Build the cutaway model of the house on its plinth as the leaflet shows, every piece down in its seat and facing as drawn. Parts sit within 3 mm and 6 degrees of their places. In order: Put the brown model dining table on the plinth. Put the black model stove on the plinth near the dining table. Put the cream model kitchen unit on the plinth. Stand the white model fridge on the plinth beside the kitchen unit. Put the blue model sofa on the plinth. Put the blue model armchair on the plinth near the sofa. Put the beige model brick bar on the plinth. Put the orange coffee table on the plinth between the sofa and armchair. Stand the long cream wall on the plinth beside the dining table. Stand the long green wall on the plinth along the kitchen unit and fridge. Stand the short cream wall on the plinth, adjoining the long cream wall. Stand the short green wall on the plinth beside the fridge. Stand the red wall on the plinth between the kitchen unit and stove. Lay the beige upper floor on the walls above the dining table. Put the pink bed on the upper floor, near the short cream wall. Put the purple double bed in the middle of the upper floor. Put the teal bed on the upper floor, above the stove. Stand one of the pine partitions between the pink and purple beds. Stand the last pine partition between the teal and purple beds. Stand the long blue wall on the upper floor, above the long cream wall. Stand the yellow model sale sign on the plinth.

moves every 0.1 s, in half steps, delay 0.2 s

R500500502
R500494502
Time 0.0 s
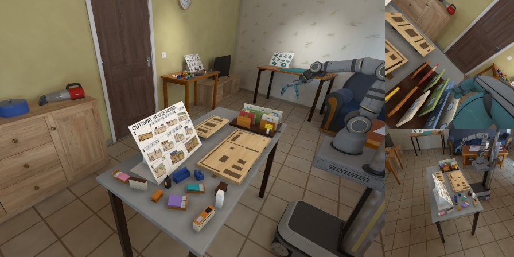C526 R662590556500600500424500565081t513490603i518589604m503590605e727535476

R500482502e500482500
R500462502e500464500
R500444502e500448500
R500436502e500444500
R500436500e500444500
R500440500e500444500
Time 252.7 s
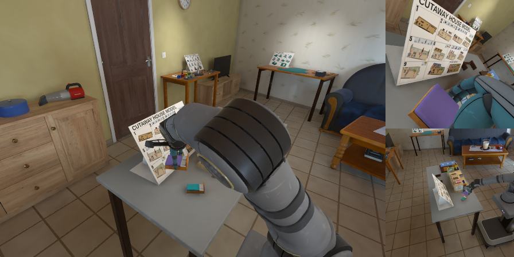C526 R488603396500600500511500599050t513507605i520570605m505570605e514527301

hold
B499496500
B495485500
B490469500
B485455500
B483447501
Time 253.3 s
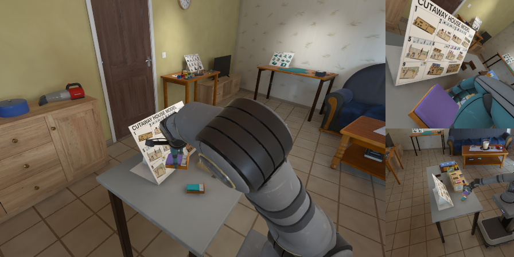C526 R489602396500600500511500599050t513507605i520570605m505570605e516527302

B483447501
B485453500
B488466500
B494482500
R496498497500500500500 B499492500
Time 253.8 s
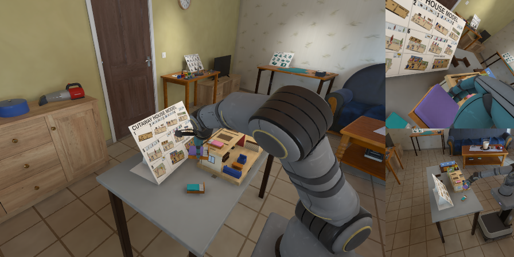C526 R511602412500600500511500599050t513507605i520570605m505570605e536527317

B502491500
R498500502 B504483500
B506474500
B507467500
B509459501
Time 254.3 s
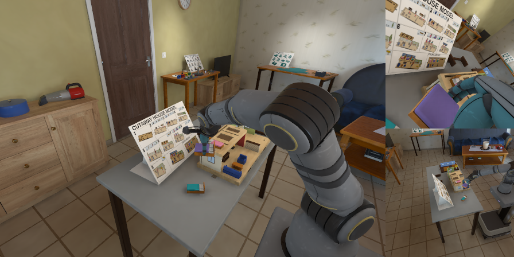C526 R515602416500600500511500599050t513507605i520570605m505570605e542527323

B510452501
B512445501
B513440500
B514435500
B515431500
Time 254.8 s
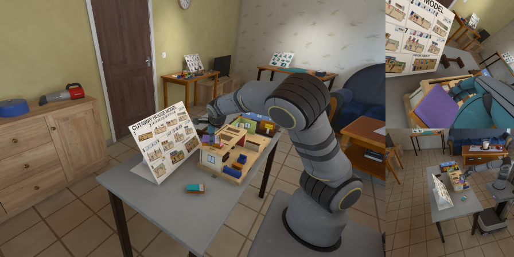C526 R523602434500600500511500599050t513507605i520570605m505570605e551527342

B516428501
B516426501
B516424501
B516424501
B517424501
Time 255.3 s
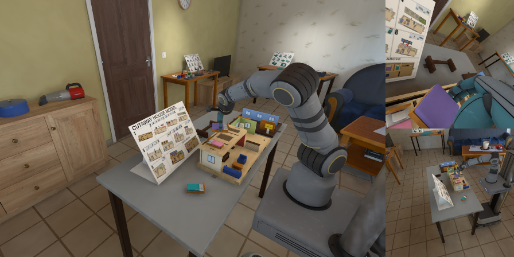C526 R538602469500600500510500599050t513507605i520570605m505570605e565527374

B516426500
B516428500
B515432501
B514436501
B512441500
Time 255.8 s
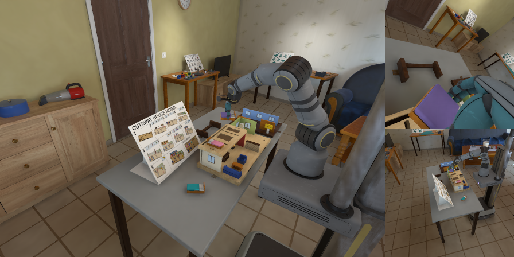C526 R552602500500600500510500599050t513507605i520570605m505570605e580527409

B511446500
B510453501
B509460501
B507468500
B505475500
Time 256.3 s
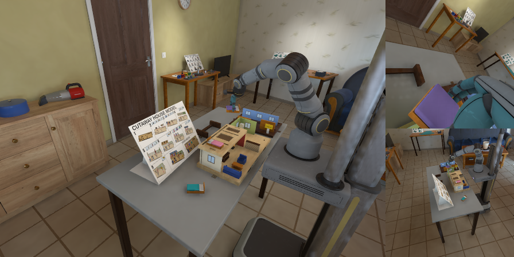C526 R566602530500600500510500599050t513507605i520570605m505570605e592527436

B504484500
B502492500
hold
hold
hold
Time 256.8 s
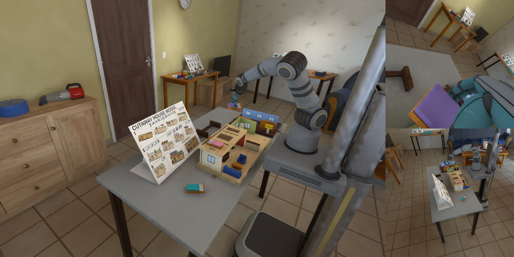C526 R570602541500600500510500600050t513507605i520570605m505570605e597527446

hold
R494490501500494500500
R486480498500484500500
R468476495500466500500
R452478493500448500500t502522497i500490499m499489498
R433488488498428498500
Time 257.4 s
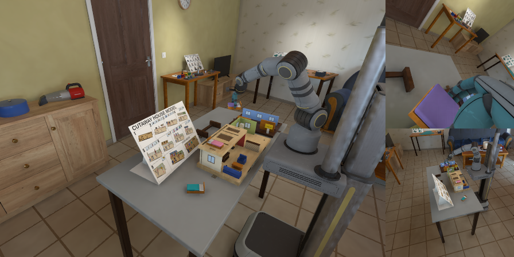C526 R569601540500600500507500600050t513507605i520570605m505570605e598526446

R424494483498414498500
R419498476500404498500
R421496471500400500500
R428494463502396502500
R438494455502396502500
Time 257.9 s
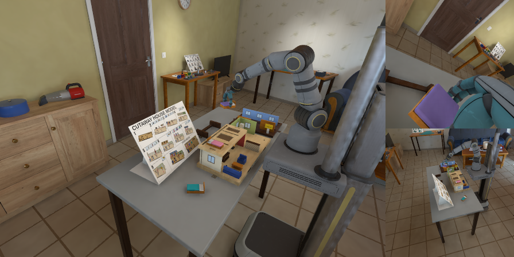C526 R557599538502600499461501592050t513507605i520570605m505570605e608521454

R448494442502396502500
R457496431500396502500
R467496419500396502500
R477498408500398502500
R486498397500400502500
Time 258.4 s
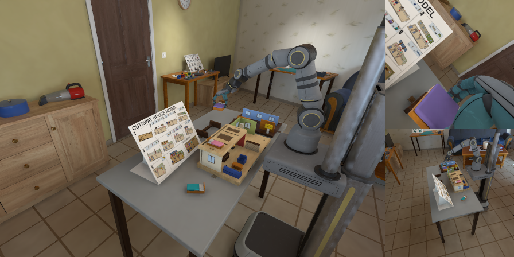C526 R545599530502600502413501550050t513507605i520570605m505570605e614519464

R496500388500402500500
R505500383498404500500
R513502379498404500500
R522512378498408500500
R525526378498412500500
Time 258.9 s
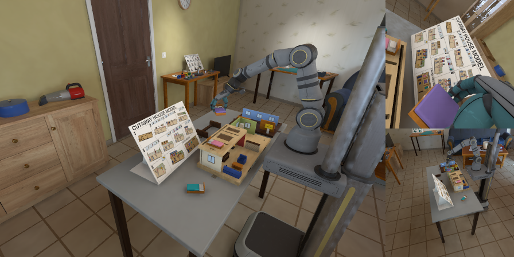C526 R541598508500600504403501476050t513507605i520570605m505570605e616519465

R527552393498422500500
R525574411498436500500e474508500
R521588438498454500500
R514588462500472500500
R507572481500486500500
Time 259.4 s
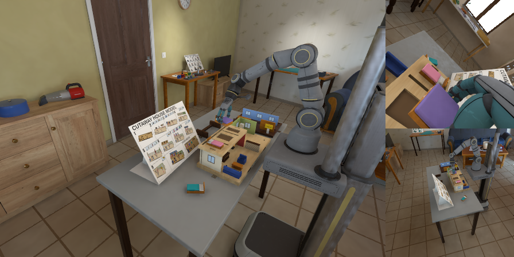C526 R546605485497600503432501427050t513507605i520570605m505570605e616519464

R505552493
R502528498
hold
hold
R500500502
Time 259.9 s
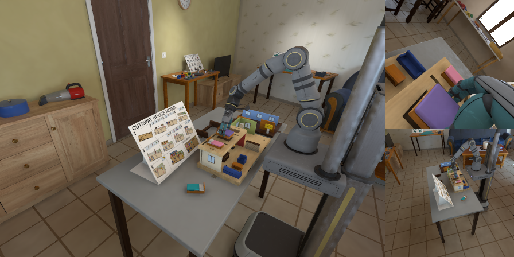C526 R547619480497600503442501419050t513507605i520570605m505570605e610522466

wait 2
R500500502
R500504500500498500500t500522497m500489498
R500506500
R500508500
R500508502
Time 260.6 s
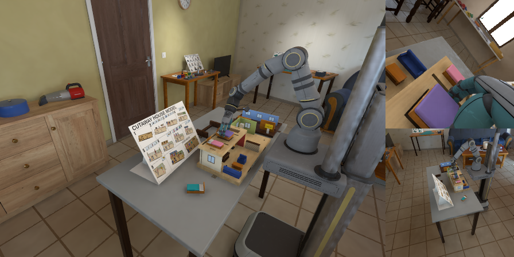C526 R547620480497600503442501419050t513507605i520570605m505570605e609522466

R500508502
R500506500
R502504500
R502504500498500500500
R502504502497500495500
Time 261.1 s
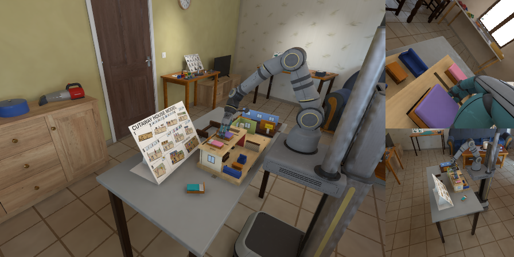C526 R547621480497600503442501418050t512507605i520570605m505570605e608523467

R500506502495500493500
R500506502
hold
R500502502
hold
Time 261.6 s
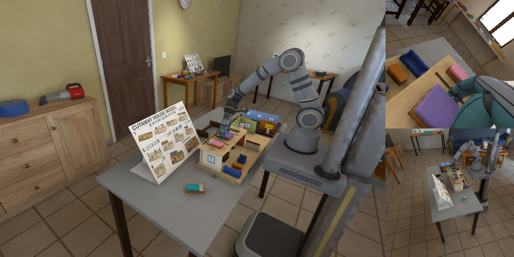C526 R547622480500600501442500418050t512507605i520570605m505570605e607523468

hold
Rt501517498i499492500m500491499
Rt500506500i500497500m500497500
Rt500499500i500501500m500501500
Rt500499500i500501500m500501500
Rt500499500i500502500m500502500
Rt500498500i500502500m500502500
Rt500495500i500506500m500506500
Rt500494500i500506500m500506500
Rt500496500
Rt500499500
hold
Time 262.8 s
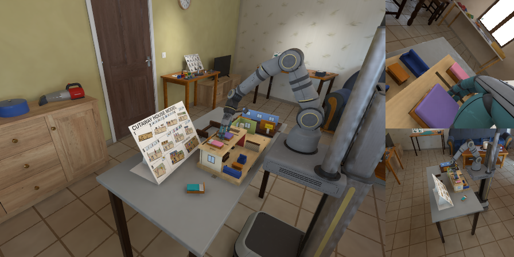C526 R547623480500600501442500418063t513501605i521577605m505577605e607524468

hold
R500490500
R500480500
R500458500
R500440500
R495434491500498500500
R487440480500494500500t500503500i499497500m500497500
